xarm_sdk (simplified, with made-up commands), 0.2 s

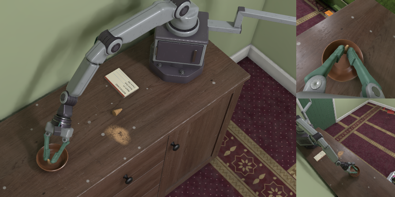R 531 -413 44, 74 -20 -64, -27 -96 -1, 9. Camera 1336 -105 1565, -59 0 -81, -8 99 6
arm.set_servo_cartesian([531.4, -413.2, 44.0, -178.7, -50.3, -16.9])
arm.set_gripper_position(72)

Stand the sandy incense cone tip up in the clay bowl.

arm.set_servo_cartesian([530.7, -413.1, 33.5, -178.7, -50.4, -16.9])
arm.set_gripper_position(50)
